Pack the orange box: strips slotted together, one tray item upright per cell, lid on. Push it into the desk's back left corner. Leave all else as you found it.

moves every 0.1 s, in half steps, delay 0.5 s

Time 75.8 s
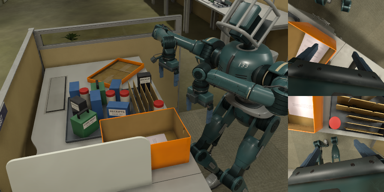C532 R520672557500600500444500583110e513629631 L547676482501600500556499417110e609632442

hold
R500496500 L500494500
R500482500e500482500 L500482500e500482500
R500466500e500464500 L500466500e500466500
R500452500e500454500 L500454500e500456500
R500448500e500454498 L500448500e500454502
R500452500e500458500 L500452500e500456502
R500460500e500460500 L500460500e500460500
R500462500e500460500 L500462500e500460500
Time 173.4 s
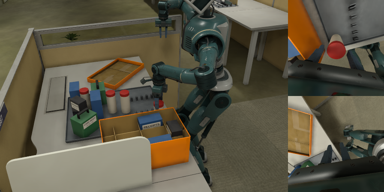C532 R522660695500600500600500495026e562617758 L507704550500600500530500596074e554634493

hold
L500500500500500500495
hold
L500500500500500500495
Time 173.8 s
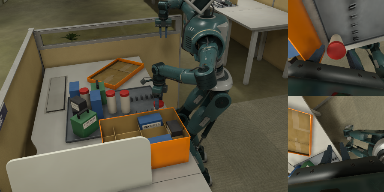C532 R522660695500600500600500495026e562617758 L507704550500600500530500596069e554634493

hold
L500500500500500500495
hold
L500500500500500500495
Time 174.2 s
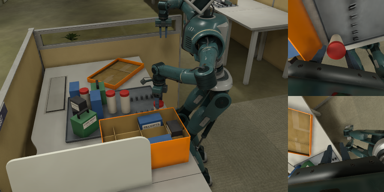C532 R522660695500600500600500495026e562617758 L507704550500600500530500596061e554634493

hold
hold
L500466500
L500432500
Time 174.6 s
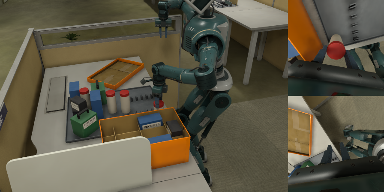C532 R522660695500600500600500495026e562617758 L507704550500600500530500596054e554634493

L500412500
L500406498
L501406494
L504406491
L507408481500502498500
L511412470
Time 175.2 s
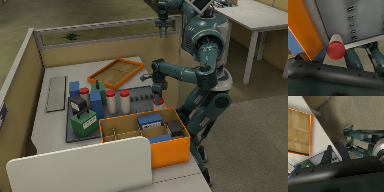C532 R522660695500600500600500495026e561617758 L507697550499600500530500596054e555632493

L521424447502504499500
L528440425502508499500
L535466406502510499500e584514494
Re500504502 L538492400500510498500e586522500
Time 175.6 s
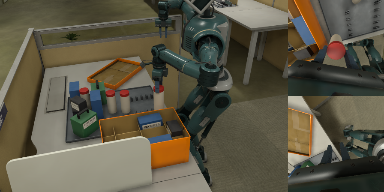C532 R522660695500600500600500495026e561617758 L507674548499600500530500595054e557629492

L531512421500508498500
L519518449
L509516473500502498500
L502506490
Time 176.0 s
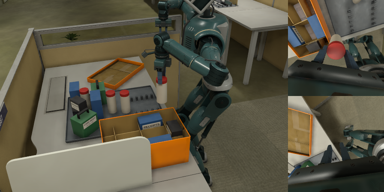C532 R522660695500600500600500495026e561617758 L511660538501600502533498594054e566629491

hold
L500500500
hold
hold
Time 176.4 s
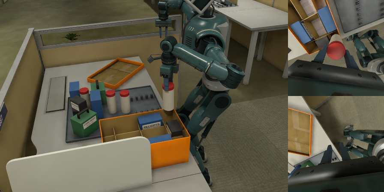C532 R522660695500600500600500495026e561618758 L518661521502600503538497592054e581632492

L500510500498500500500
L500522500
L500538500
L500552500
L500558500
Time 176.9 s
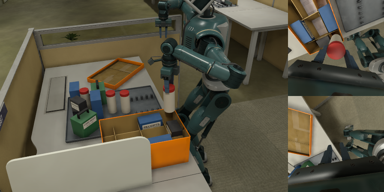C532 R522660695500600500600500495026e561618758 L518662520502600503539496592054e583633492

L500556500
L500546500
L500538500
L500536500e506506501
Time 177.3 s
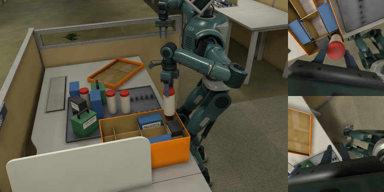C532 R522660695500600500600500495026e561618758 L518670520503600502539497592054e585632492

L500540498
L499546496
L499554494
L501554496
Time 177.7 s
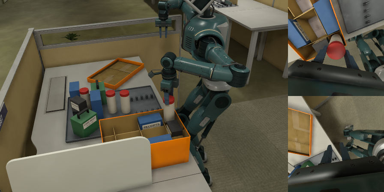C532 R522660695500600500600500495026e561618758 L518679520503600502539497592054e587632493

L500546498
L500540500
L500534502
L500526502
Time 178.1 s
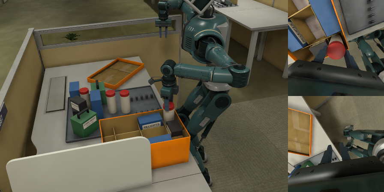C532 R522660695500600500600500495026e561618758 L518691519503600503539497592054e588632493

L502518500
L500510500
L500502500
hold
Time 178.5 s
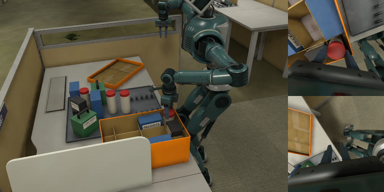C532 R522660695500600500600500495026e561618758 L518699519503600502539497592054e587631493

hold
L500502500500500500510
L500502500500500500506
hold
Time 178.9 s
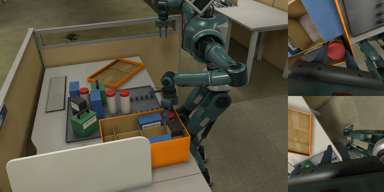C532 R522660695500600500600500495026e561618758 L518702519502600502539497592054e586631493

hold
hold
hold
L500470500e510508502
L497440503
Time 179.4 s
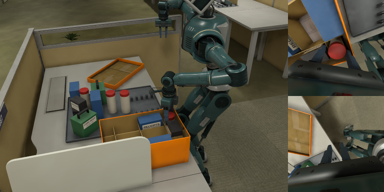C532 R522660696500600500600500495026e561618758 L518702519502600502539498592060e586631493

L476436523
L454454546500502500503
L433476566500504500500
L424492576500504500504
L421500582
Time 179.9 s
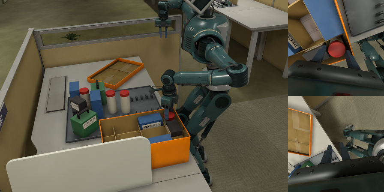C532 R522660695500600500600500495026e561618758 L518696519502600502539498592060e587632493

L419500581500502502500
L419500581
Re500500500 L419500581500502502504e386490538
L421500582500504502500
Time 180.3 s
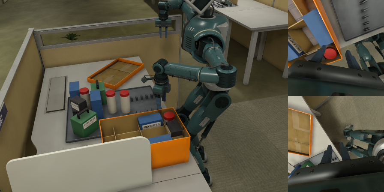C532 R522660695500600500600500495026e561618758 L507690530502600502541498591065e575631491

L421500582
L421500582501504502500
L419500579501504502503
L421502580
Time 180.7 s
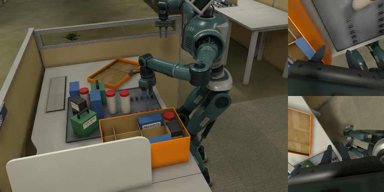C532 R522660695500600500600500495026e561618758 L490690547502600501542499591068e547631495

L426504577500502502500
L441510558
L461518536500502502500
L482514516
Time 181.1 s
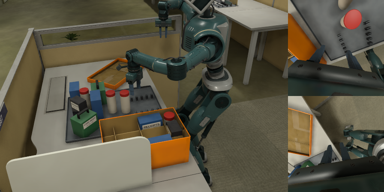C532 R522660695500600500600500495026e561618758 L472690565501600501544499590072e525629507

L495506505
L498500500
L498500500
hold
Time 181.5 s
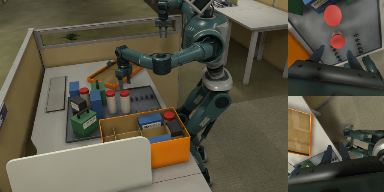C532 R522660695500600500600500495026e561618758 L458692580500600500546500589072e508631524

hold
hold
L502518500e498498501
L502536500498500500500e497506505
L500544500
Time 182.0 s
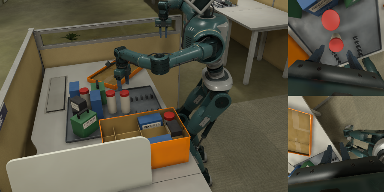C532 R522660695500600500600500495026e561618758 L457693581500600500546500589072e507631525

L500542500
L500532500
L500522500
L500512500
hold
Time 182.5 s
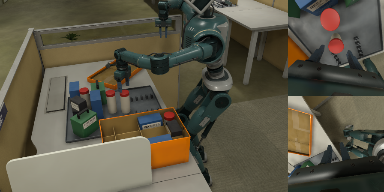C532 R522660695500600500600500495026e561618758 L457698581500600499546501589072e507632526

L500500500
L500500500500500500495
hold
hold
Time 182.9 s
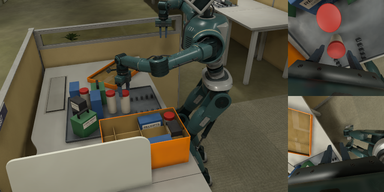C532 R522660695500600500600500495026e561618758 L457704581500600499546501589072e506635526

L500500500500500500495
hold
L500500500500500500495
hold
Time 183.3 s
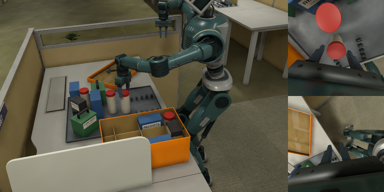C532 R522660695500600500600500495026e561618758 L457705581500600499546501589067e506635526

L500500500500500500495
hold
hold
hold
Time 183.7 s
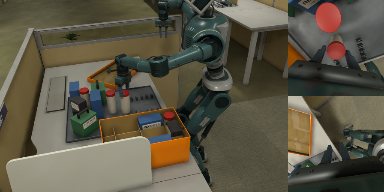C532 R522660695500600500600500495026e561618758 L457705581500600499546501589057e506635526

L500498500500500500495
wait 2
L500500500
L500494500
L500464500
L500430500
L500406500
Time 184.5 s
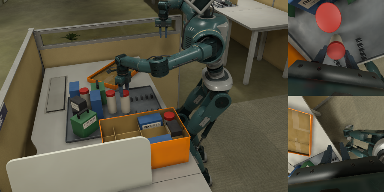C532 R522660695500600500600500495026e561618758 L457704581500600499546501589054e506635526

L503400497
L509400488
L516404477
L525412465
L535420451500498500500
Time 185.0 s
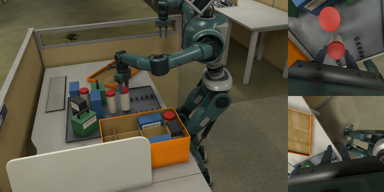C532 R522660695500600500600500495026e561618758 L457695581500600499546501589054e507630525

L547434431
L559448416498498500500e569486434
L567470403499498498500e583496429
L571486400499498498500
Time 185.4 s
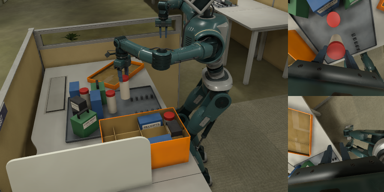C532 R522660695500600500600500495026e561618758 L459673577500600499546501589054e511622521

L572496398499498498500
L572500398
L572502398499498498500
L572502396499496498500
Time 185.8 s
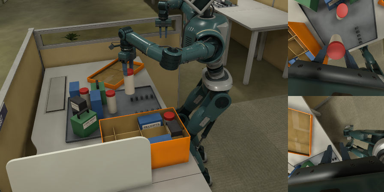C532 R522660695500600500600500495026e561618758 L470660561499600499544501590054e525619508

L572500396
L570500398
L572500398499498498500
L572500398
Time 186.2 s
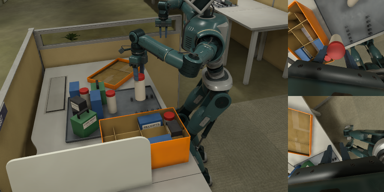C532 R522660695500600500600500495026e561618758 L484659542500600499543501590054e541622498

L572500398499498498500e583528504
L570500398499496498500e574524508
L570500400e578506511
L569502403e573484513
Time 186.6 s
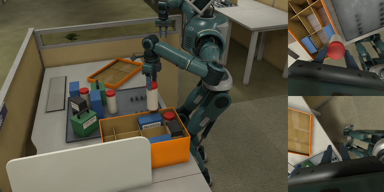C532 R522660695500600500600500495026e561618758 L501659517501600499542501591054e569630491

L554510422498498500500e561476513
L535516449e541480510
L516514475e520484509
L504506491e506488501
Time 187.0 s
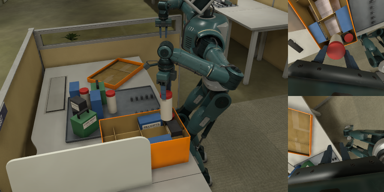C532 R522660695500600500600500495026e561618758 L517659495503600499540500592054e586634493

Le503486503
Re502494499
hold
hold
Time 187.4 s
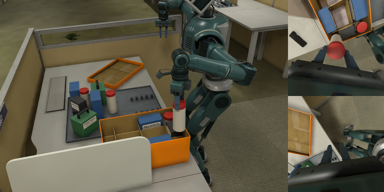C532 R522660695500600500600500495026e561618758 L527661481503600498539500592054e595631495

hold
hold
hold
L498512501499500498500e500490500
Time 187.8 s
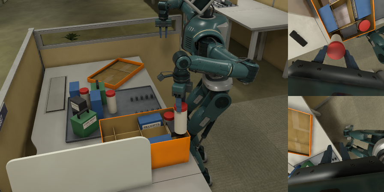C532 R522660695500600500600500495026e562617758 L527662480503600498539501592054e597628495

L498526501499500496500e503478503
L500546502
L500560502
L500560500
L500554498
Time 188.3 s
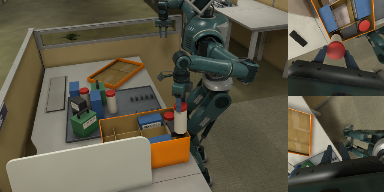C532 R522660695500600500600500495026e562617758 L527663480503600498539501592054e597627495

L500546500
L500540502
L500544502
L497552503e497510497
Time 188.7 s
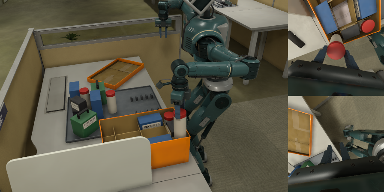C532 R522660695500600500600500495026e562617758 L527675480505600498539500592054e598625496

L497556503
L497556503
L500550502
L500540500
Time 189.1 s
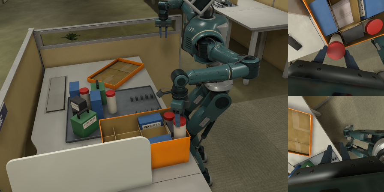C532 R522660695500600500600500495026e562617758 L527685481505600498539500592054e598624496

L502530499
L502520500
L500510500
hold
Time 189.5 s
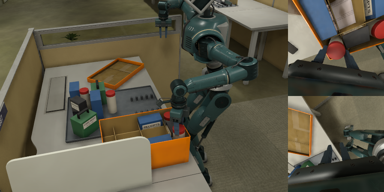C532 R522660695500600500600500495026e562617758 L527695481505600498539500592054e597626496

hold
hold
L500498500500500500510
L500498500500500500506
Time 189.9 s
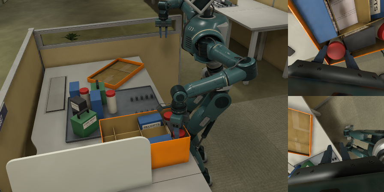C532 R522660695500600500600500495026e562617758 L527701481505600498539500592054e595626495

hold
hold
hold
hold
hold
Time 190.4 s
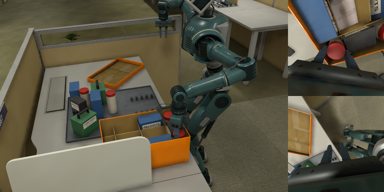C532 R522660695500600500600500495026e562617758 L527701481505600498539500592059e595626495

hold
hold
hold
hold
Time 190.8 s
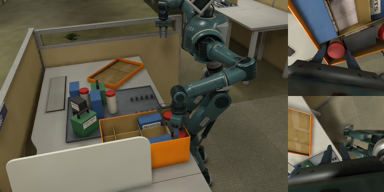C532 R522660695500600500600500495026e562617758 L527701481505600498539500592060e595626495

hold
L500464500
L500430500500496500504e513500505
L502422500500480500500e513500505
L502432500500462500510e508504502
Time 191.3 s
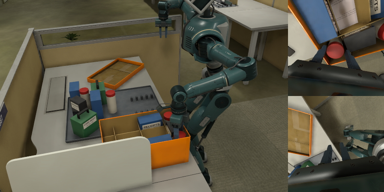C532 R522660695500600500600500495026e562617758 L527701481505600498539500592060e596626495

L500460500500446502500
L498488500500436502505
L500500502500432500500
L498500501500430502505
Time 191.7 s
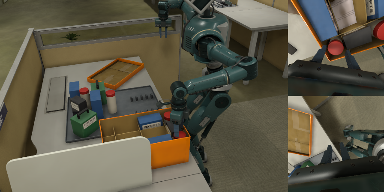C532 R522660695500600500600500495026e562617758 L527692481505600498536501593064e598625496

L500500500500430502500e502506500
L500500500500430502505
L500500500500430502500
L500500500500430502505
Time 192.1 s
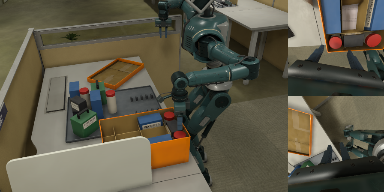C532 R522660695500600500600500495026e562616758 L527685481504600499495501600075e598625496

L500500500500430502500
L500500500500430502505e502506500
L500500500500430502500
L498500500500430502506
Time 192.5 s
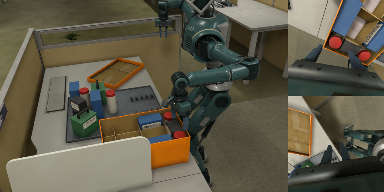C532 R522660695500600500600500495026e562616758 L527685481503600500446502584085e599625496

L500502500500432502500
L500504500500434502500
L500512500500446500500
L498518500500462500500e500504500
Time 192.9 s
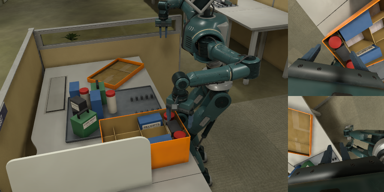C532 R522660695500600500600500495026e562616758 L527685481502600501414501551095e599625496

L498514500500480500500
L500504500500494500503
hold
hold
